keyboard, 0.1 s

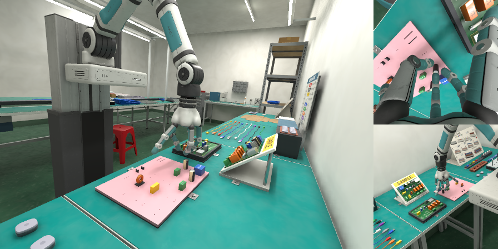R 8 213 561, 0 100 1, 86 0 -51, 24, tips 0 -20 146, 111 -36 131, 12 16 147, -12 16 147, -113 -36 129. Base. Camera 275, 2 22 98, 100 -9 0

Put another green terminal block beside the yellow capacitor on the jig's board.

> a4 f6 s17 x1
